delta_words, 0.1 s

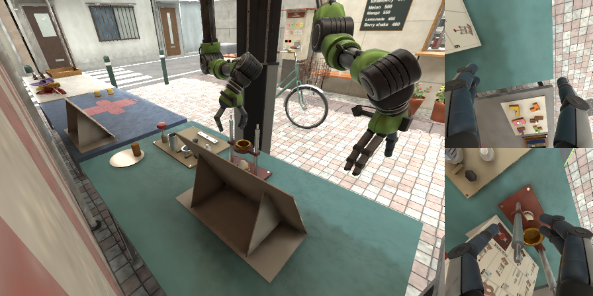R 23 365 767, 0 100 0, 95 0 30, 67, tips 0 -43 145, 12 42 147, -12 42 147. L 383 325 453, 0 100 0, 90 0 44, 126, tips 0 75 145, 12 -74 147, -12 -74 147. Base. Camera 1358, -2 52 85, 100 4 0

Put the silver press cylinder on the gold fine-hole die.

R left 59 away 53 tipaway 1 cw 3 open 1t500500500i500500500m500501500 L right 0 tipaway 0 B500500500
